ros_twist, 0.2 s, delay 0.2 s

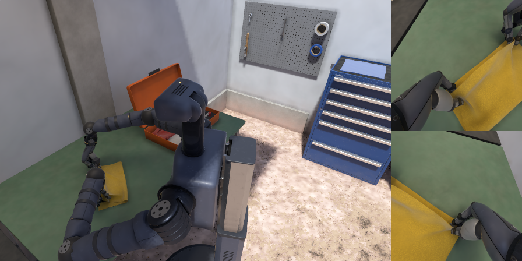R 630 -231 829, -44 -11 -89, 71 57 -41, 0, tips 14 40 126, 25 49 125, 7 52 127, -10 43 56, -22 42 51. L 484 -46 829, -32 -40 -86, -84 -30 45, 0, tips 15 -36 126, 24 -49 125, 7 -49 126, -10 -43 56, -22 -42 51. Base. Camera -98 662 1803, 17 -80 -58, -98 -21 1

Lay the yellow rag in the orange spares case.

right_twist: {linear: {x: 0.001, y: -0.001, z: 0.002}, angular: {x: 0.00, y: 0.00, z: 0.00}}
right_gripper: {position: 0.000}
right_thumb: {thumb_x: 0.000, thumb_y: 0.000, thumb_z: 0.000}
right_index: {index_x: 0.000, index_y: 0.000, index_z: 0.000}
right_middle: {middle_x: 0.000, middle_y: 0.000, middle_z: 0.000}
right_ring: {ring_x: 0.000, ring_y: 0.000, ring_z: 0.000}
right_little: {little_x: 0.000, little_y: 0.000, little_z: 0.000}
left_twist: {linear: {x: 0.001, y: 0.002, z: 0.000}, angular: {x: 0.00, y: 0.00, z: 0.00}}
left_gripper: {position: 0.000}
left_thumb: {thumb_x: 0.000, thumb_y: 0.000, thumb_z: 0.000}
left_index: {index_x: 0.000, index_y: 0.000, index_z: 0.000}
left_middle: {middle_x: 0.000, middle_y: 0.000, middle_z: 0.000}
left_ring: {ring_x: 0.000, ring_y: 0.000, ring_z: 0.000}
left_little: {little_x: 0.000, little_y: 0.000, little_z: 0.000}
cmd_vel: {linear: {x: 0.000, y: 0.000}, angular: {z: 0.00}}
